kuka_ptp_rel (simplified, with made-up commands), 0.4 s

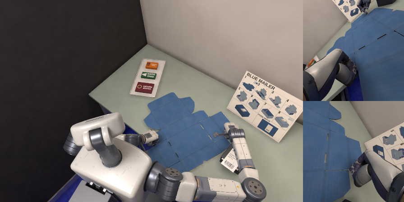R joints 45 63 -65 90 68 -37 4, 572 -355 14, 0 0 -100, 93 38 0, 0, tips 21 44 80, 18 45 124, 6 44 74, -10 40 66, -22 39 60. L joints 21 35 -72 129 -4 -72 54, 359 20 11, 12 -7 -99, -88 46 -14, 0, tips 21 -44 80, 19 -37 119, 6 -43 75, -10 -40 66, -22 -39 60. Torso joints 737. Base. Camera -153 -382 1352, 48 34 -81, 43 -89 -12

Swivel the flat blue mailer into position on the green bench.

R: PTP_REL {A1 1.02, A2 -0.10, A3 -0.04, A4 -1.50, A5 1.63, A6 -2.72, A7 -1.37}
R: SET_index({index_x 0.0, index_y 2.0, index_z 0.4})
L: PTP_REL {A1 3.71, A2 0.31, A3 1.34, A4 -3.49, A5 4.81, A6 2.83, A7 -1.05}
